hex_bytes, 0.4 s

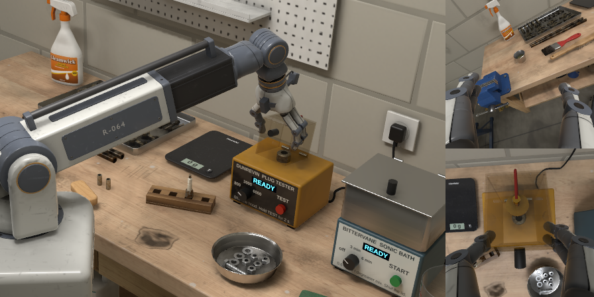R 176 765 1504, 20 94 26, 79 0 -61, 79, tips 0 -50 145, 12 47 147, -12 47 146. L -814 745 1667, 51 54 67, 55 39 -74, 126, tips 0 75 145, 12 -74 147, -12 -74 147. Camera 969, 3 47 88, 100 -6 0

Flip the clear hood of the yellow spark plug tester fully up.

ACC7FD78B7F88598027D98008008008008008008008008008078007FF800800800000800800800800800800800800800
